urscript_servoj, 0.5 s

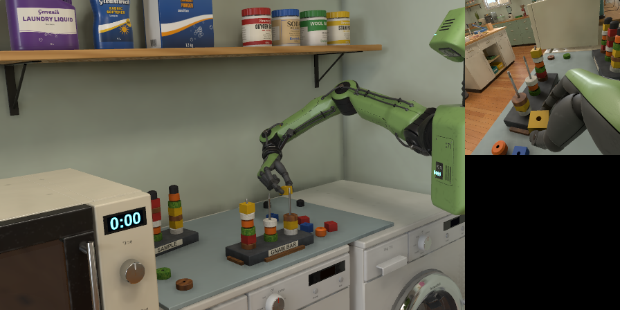R joints -38 112 75 74 121, 411 -397 136, -38 60 -71, 84 54 1, 15, tips 15 25 124, 16 64 125, 7 45 63, -10 43 56. Torso joints 624. Base. Camera 785 1086 508, -14 -98 -17, -99 15 -5
servoj([-0.6578, 1.9464, 1.3165, 1.3000, 2.1092])
rq_move(216)
set_thumb([0.015, 0.025, 0.124])
set_index([0.016, 0.064, 0.125])
set_middle([0.007, 0.045, 0.063])
set_ring([-0.010, 0.043, 0.056])
set_torso([0.624])
set_base([0.000, 0.000, 0.0000])

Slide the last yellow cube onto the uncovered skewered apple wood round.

servoj([-0.4684, 2.0647, 1.6060, 1.0060, 2.3246])
rq_move(254)
set_thumb([0.016, 0.041, 0.119])
set_index([0.018, 0.048, 0.120])
set_base([0.000, 0.000, 0.0002])
